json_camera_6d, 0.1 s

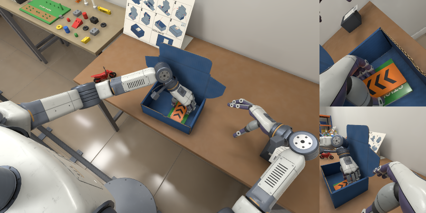R 277 48 694, -59 20 78, -7 -98 19, 96, tips 15 -12 123, 21 104 125, 4 106 125, -12 107 122, -28 104 102. L 106 11 891, 5 50 87, -87 -41 28, 53, tips 16 -9 125, 21 -77 126, 4 -77 125, -12 -76 122, -28 -73 109. Base. Camera 1588, -5 -50 -86
{"right": {"position": [0.277, 0.048, 0.694], "rotation": [-0.805, -0.058, -0.590, -0.071, -0.979, 0.193], "gripper": 0.096, "thumb": [0.015, -0.012, 0.123], "index": [0.021, 0.104, 0.125], "middle": [0.004, 0.106, 0.125], "ring": [-0.012, 0.107, 0.122], "little": [-0.028, 0.104, 0.102]}, "left": {"position": [0.106, 0.011, 0.891], "rotation": [-0.494, 0.765, -0.414, -0.868, -0.407, 0.283], "gripper": 0.053, "thumb": [0.016, -0.009, 0.125], "index": [0.021, -0.077, 0.126], "middle": [0.004, -0.077, 0.125], "ring": [-0.012, -0.076, 0.122], "little": [-0.028, -0.073, 0.109]}, "base": [0.000, 0.000, 0.000]}

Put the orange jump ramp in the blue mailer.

{"right": {"position": [0.278, 0.048, 0.694], "rotation": [-0.805, -0.058, -0.590, -0.071, -0.979, 0.193], "gripper": 0.096, "thumb": [0.015, -0.012, 0.123], "index": [0.021, 0.105, 0.125], "middle": [0.004, 0.106, 0.125], "ring": [-0.012, 0.106, 0.121], "little": [-0.028, 0.104, 0.103]}, "left": {"position": [0.105, 0.009, 0.888], "rotation": [-0.493, 0.764, -0.417, -0.869, -0.407, 0.282], "gripper": 0.068, "thumb": [0.016, 0.000, 0.125], "index": [0.021, -0.089, 0.126], "middle": [0.004, -0.090, 0.125], "ring": [-0.012, -0.089, 0.122], "little": [-0.029, -0.088, 0.109]}, "base": [0.000, 0.000, 0.000]}
